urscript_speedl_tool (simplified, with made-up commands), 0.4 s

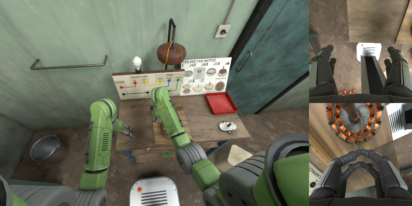R 27 708 392, 0 100 1, -33 1 -94, 0, tips 18 -4 146, 18 6 146, -18 4 146, -18 -5 145. L -196 639 255, 0 100 0, 99 0 11, 126, tips 18 74 147, 18 -74 147, -18 -74 147, -18 74 147. Base. Camera 826, 0 80 60, 100 0 0

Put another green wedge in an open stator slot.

right: speedl(in_tool([0.100, 0.107, 0.002, 0.00, -0.01, 0.38]), a=5)
right: rq_move(255)
right: set_thumb([0.000, 0.000, 0.000])
right: set_index([0.000, 0.000, 0.000])
right: set_middle([0.000, 0.000, 0.000])
right: set_ring([0.000, 0.000, 0.000])
left: speedl(in_tool([0.000, 0.000, 0.000, 0.00, 0.00, 0.00]), a=5)
left: rq_move(0)
left: set_thumb([0.000, 0.000, 0.000])
left: set_index([0.000, 0.000, 0.000])
left: set_middle([0.000, 0.000, 0.000])
left: set_ring([0.000, 0.000, 0.000])
set_base([0.000, 0.000, 0.000])
